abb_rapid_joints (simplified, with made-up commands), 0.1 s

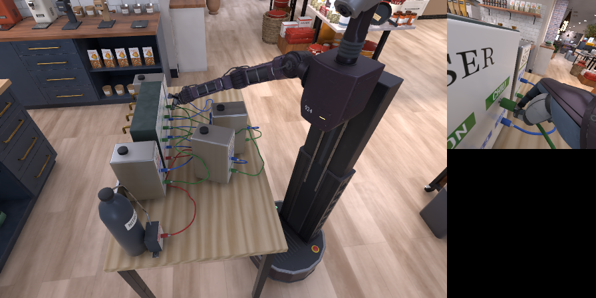R joints 13 58 -11 55 10 -59 124, 383 -695 1034, 40 -30 -86, -47 -88 9, 0, tips 12 33 104, 14 44 105, 6 37 54, -8 33 49, -18 34 44. Torso joints 900. Base. Camera 772 388 1830, -39 -58 -71, -83 56 0
MoveAbsJ [12.5,58.4,-11.4,54.5,10.0,-58.8,123.8], v10, fine, tool0;
g_MoveTo 0.0;
Set_thumb [12.1,33.1,104.0];
Set_index [13.9,44.0,105.1];
Set_middle [5.7,37.1,53.8];
Set_ring [-7.8,33.3,48.8];
Set_little [-17.8,34.0,43.7];
Set_torso [900.2];
Set_base [0.0,0.0,0.0];

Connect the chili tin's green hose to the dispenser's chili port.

MoveAbsJ [15.7,57.4,-12.4,51.0,9.2,-57.2,122.5], v150, fine, tool0;
g_MoveTo 0.3;
Set_thumb [16.5,62.8,87.7];
Set_index [19.8,15.9,88.2];
Set_middle [5.7,38.1,52.9];
Set_ring [-7.9,33.8,48.1];
Set_little [-17.5,34.2,43.4];
Set_base [0.1,0.0,0.0];
